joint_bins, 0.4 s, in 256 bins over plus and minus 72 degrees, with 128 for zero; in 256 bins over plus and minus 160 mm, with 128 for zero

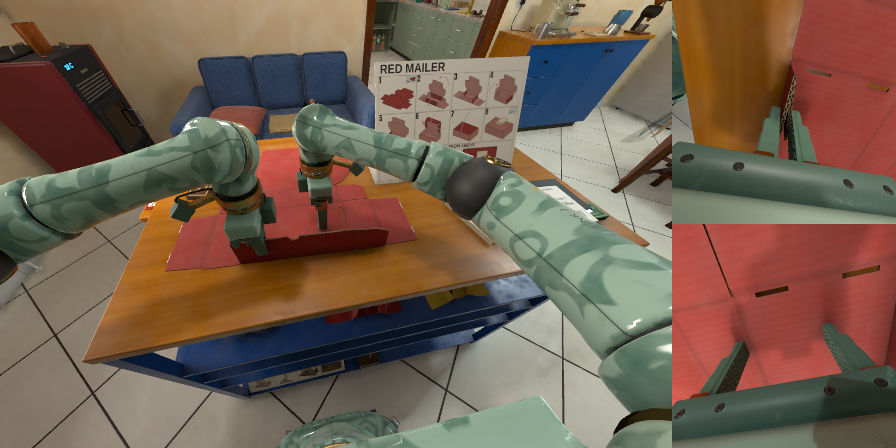R joints 88 11 -76 70 114 -118 7, 580 -51 15, 0 0 -100, -100 2 0, 89. L joints 93 26 -80 106 125 -121 28, 469 81 52, 1 0 -100, 100 -3 1, 11. Torso joints 246. Base. Head -11 49. Camera 180 -14 418, 65 -13 -75, -19 -98 0

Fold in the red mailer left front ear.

128 128 128 128 128 128 128 208 128 128 128 128 129 128 128 40 128 128 128 128 128 128
